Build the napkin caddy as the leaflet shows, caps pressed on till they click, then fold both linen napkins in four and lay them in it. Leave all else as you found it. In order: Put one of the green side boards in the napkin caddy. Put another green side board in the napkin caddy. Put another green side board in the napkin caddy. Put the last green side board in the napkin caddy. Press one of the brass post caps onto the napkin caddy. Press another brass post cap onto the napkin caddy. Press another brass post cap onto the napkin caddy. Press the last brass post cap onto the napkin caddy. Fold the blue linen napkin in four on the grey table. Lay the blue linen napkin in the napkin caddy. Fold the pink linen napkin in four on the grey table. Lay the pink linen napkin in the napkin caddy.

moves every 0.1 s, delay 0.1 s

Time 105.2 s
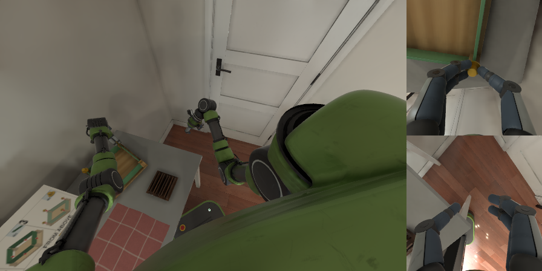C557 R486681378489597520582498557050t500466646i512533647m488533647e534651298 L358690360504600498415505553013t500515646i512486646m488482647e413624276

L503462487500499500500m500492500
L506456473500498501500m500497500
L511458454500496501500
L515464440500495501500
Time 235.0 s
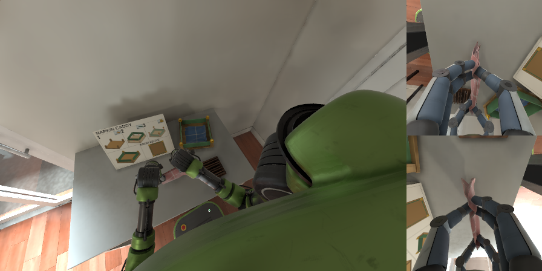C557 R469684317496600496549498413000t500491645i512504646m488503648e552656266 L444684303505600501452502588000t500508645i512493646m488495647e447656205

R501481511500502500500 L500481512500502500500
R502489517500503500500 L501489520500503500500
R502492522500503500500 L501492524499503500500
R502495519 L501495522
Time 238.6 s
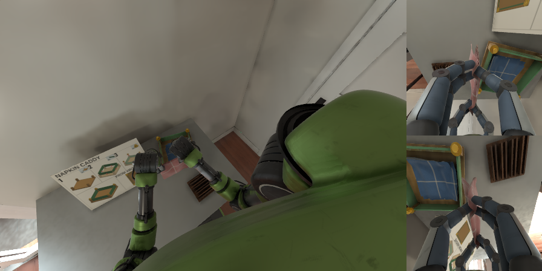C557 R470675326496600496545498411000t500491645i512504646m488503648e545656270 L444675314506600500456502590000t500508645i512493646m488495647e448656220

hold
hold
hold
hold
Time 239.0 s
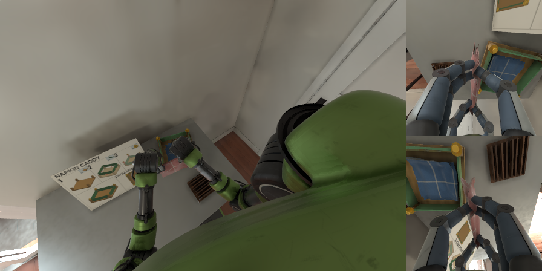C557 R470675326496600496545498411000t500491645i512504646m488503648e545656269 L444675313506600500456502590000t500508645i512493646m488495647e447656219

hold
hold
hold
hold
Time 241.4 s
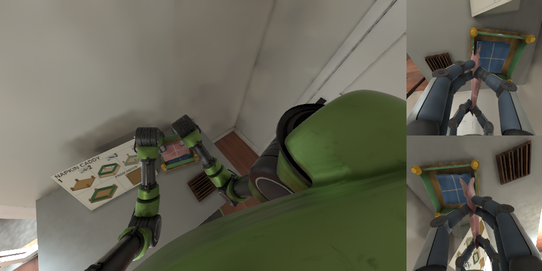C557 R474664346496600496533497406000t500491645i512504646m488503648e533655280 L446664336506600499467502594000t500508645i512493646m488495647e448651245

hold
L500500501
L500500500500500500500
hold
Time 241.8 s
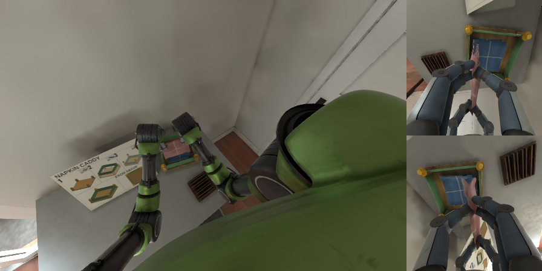C557 R473664349496600497533498405000t500491645i512504646m488503648e532655282 L446664340505600500468502595000t500508645i512493646m488495647e448650248

R500500500 L500500499
hold
hold
hold
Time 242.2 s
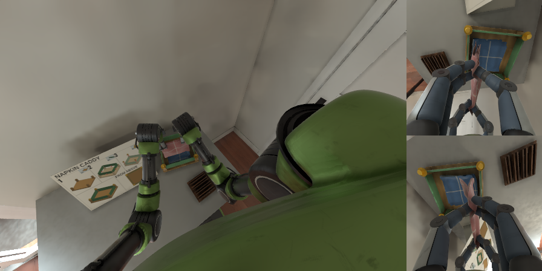C557 R473664349496600497533498405000t500491645i512504646m488503648e532655282 L446664340506600499468502595000t500508645i512493646m488495647e448650248

hold
hold
hold
hold
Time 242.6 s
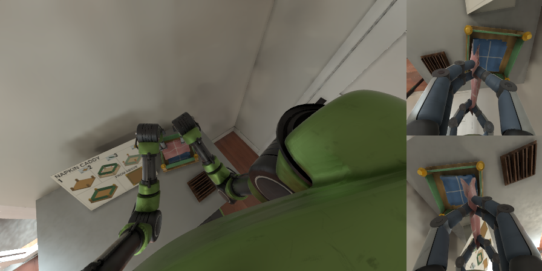C557 R473664349496600497533498405000t500491645i512504646m488503648e532655282 L446664340506600500468502595000t500508645i512493646m488495647e448650248

hold
hold
hold
hold
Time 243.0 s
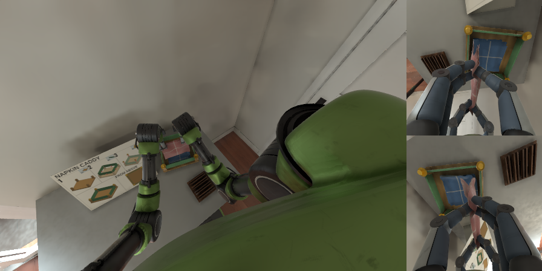C557 R473664349496600497533498405000t500491645i512504646m488503648e532655282 L446664340506600499468502595000t500508645i512493646m488495647e448650248

hold
hold
hold
R501505497 L500505498
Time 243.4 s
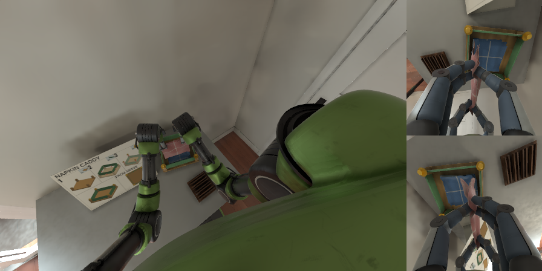C557 R473664349496600497533498405000t500491645i512504646m488503648e532655282 L446664340506600499468502595000t500508645i512493646m488495647e448650248

R502512496 L501512496
R503524493 L502524493
R503534492 L503534491
R502542494500500501500 L502541494
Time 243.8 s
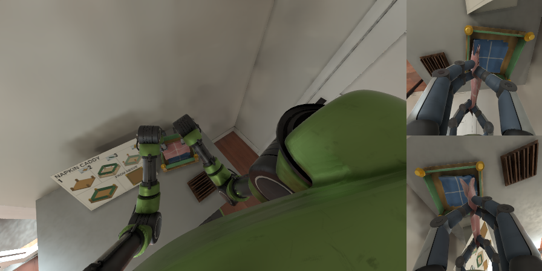C557 R474668348496600497533498405000t500491645i512504646m488503648e534655280 L446668339506600499468502595000t500508645i512493646m488495647e448651245

R501545499 L500545498
R497543509 L497543509
R494540520 L493540519
R491537528500500500500 L490536528
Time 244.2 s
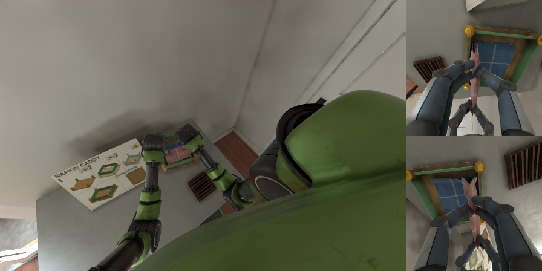C557 R474683349496600496533498405000t500491645i512504646m488503648e538656275 L446683339505600499468503595000t500508645i512493646m488495647e448653240

R489534532 L489534532
R488532534 L488532534
R488531534 L488531534
R489530534 L488530534
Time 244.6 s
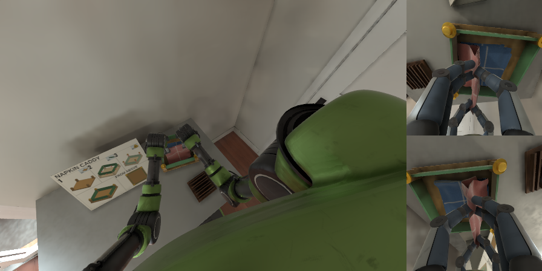C557 R470695358496600496533497406000t500491645i512504646m488503648e534655280 L443695349506600499468503595000t500508645i512493646m488495647e447650247

R489530534 L489530534
R489530534 L489530534
R489530534 L488530534
R490528530 L489528531
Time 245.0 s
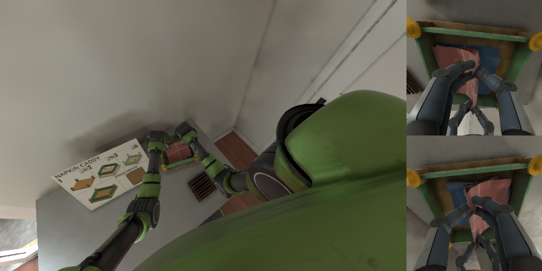C557 R466706371496600496533497406000t500491645i512504646m488503648e528653288 L439706361506600499468503595000t500508645i512493646m488495647e446645258

R491523526 L490523526
R494517519 L493516518
R496510512 L496510511
R498505505
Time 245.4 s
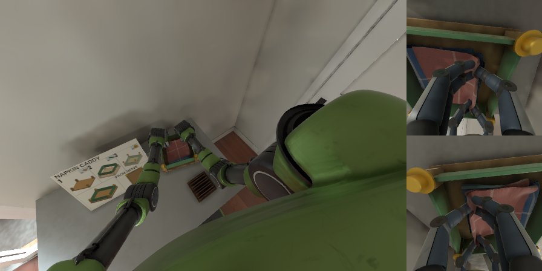C557 R463715380496600496533497406000t500491645i512504646m488503648e523650296 L436715370506600499468503595000t500508645i512493646m488495647e444638270

hold
hold
L500499499
hold
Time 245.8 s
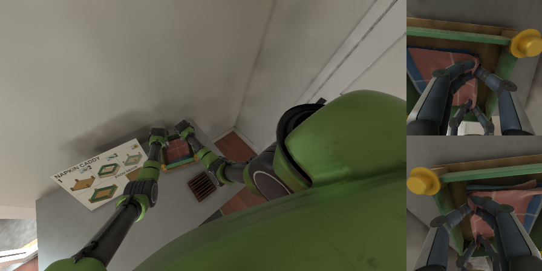C557 R462716382496600496533498406000t500491645i512504646m488503648e522649298 L435716372506600499468502595000t500508645i512493646m488495647e444636272

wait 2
R500497499t500512494i500491496m500487494 L499497499t500486493i500510495m500512494
R500495500t500504497i500500498m500498496 L499495500t500496497i500502498m500502497
R500491500t500494500i500511500m500510499 L499491501t500507500i500492500m500491499
R499487501t500490501i500514501m500514499 L499487501t500511501i500489501m500487500
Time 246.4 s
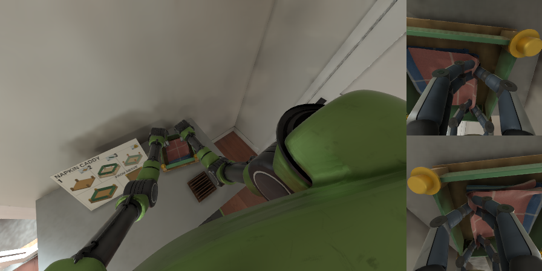C557 R462716382496600496533498406000t500491644i512504646m488504647e522649298 L435716372506600499468502595000t500508645i512493646m488495647e444636272

R499481502t500488502i500513501m500515500 L499481501t500512501i500489501m500486501
R499477502t500494501i500507501m500508501 L499477501t500506501i500494501m500492501
R500476501 L500476501t500502500i500498500m500497500
R500477500 L500477500
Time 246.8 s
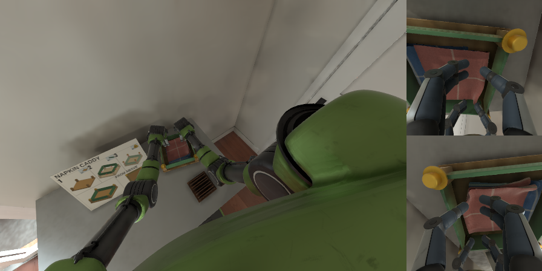C557 R462711383495600496533498405020t500481645i512518646m488518646e522649298 L435711373506600500468502595020t500519646i512482647m488482647e444637272

R500473499 L500473499m500501500
R501467498 L500467497
R507465495 L500465491
R514466491 L500466483
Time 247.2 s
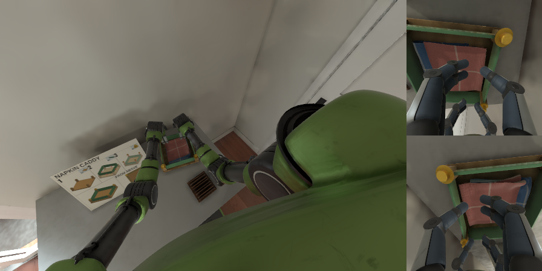C557 R462702383495600496533498405021t500480645i512518647m488519647e522649298 L435702373505600500468502595020t500519646i512482647m488482647e444638270

R523467486 L500467473
R527468484 L500468467
R526472484 L499473468
R521478487 L499479474
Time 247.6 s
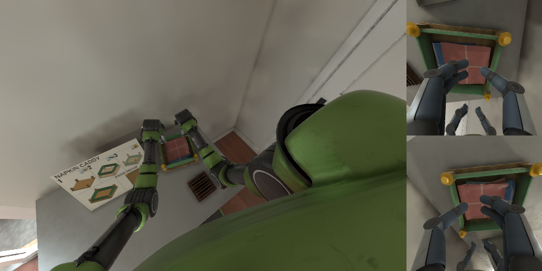C557 R469690379495600496533498405021t500480645i512518647m488519647e526651295 L435690366506600500468502595020t500519646i512482647m488482647e444642263

R514486491 L499486483
R509491495 L500491489
L500495495500500500500
R502498498
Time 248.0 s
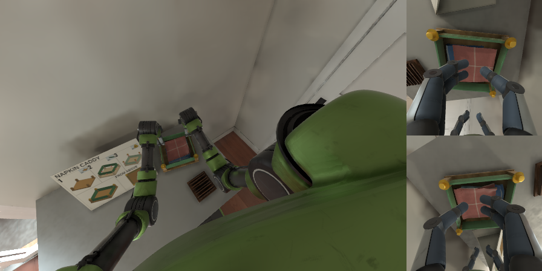C557 R474684376495600496533498405021t500480645i512518647m488519647e529652292 L434684360505600500468502595020t500519646i512482647m488482647e444645258

hold
hold
hold
hold
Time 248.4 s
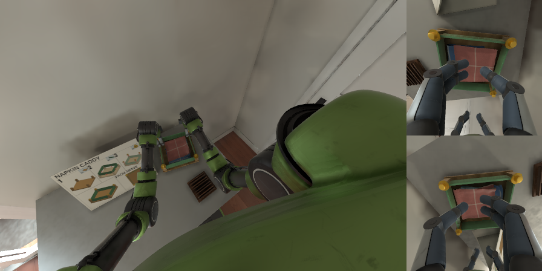C557 R475684376496600496533498405021t500480645i512518647m488519647e529652292 L434684359505600500468502595020t500519646i512482647m488482647e444646258

hold
R500499499
hold
hold
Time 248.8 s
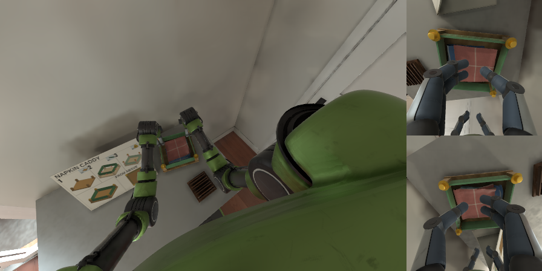C557 R475684376496600496533498405021t500480645i512518647m488519647e529652292 L434684359505600500468502595020t500519646i512482647m488482647e444646258

done
